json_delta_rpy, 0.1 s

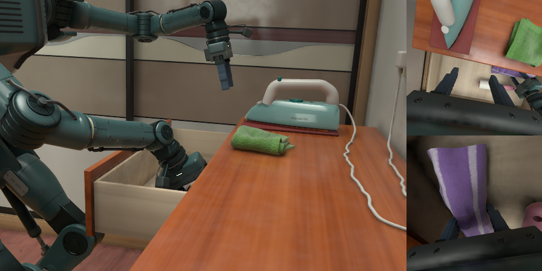R 533 89 590, 51 27 -82, -85 0 -53, 52. L 530 343 852, 25 1 -97, 1 -100 -1, 65. Base. Camera 738 -847 993, -22 95 -24, 97 23 4

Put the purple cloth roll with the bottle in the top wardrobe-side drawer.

{"right": {"position": {"x": -1.7, "y": -1.2, "z": 2.9}, "rotation": {"roll": -0.1, "pitch": 0.9, "yaw": 0.0}, "grip": 0.50}}
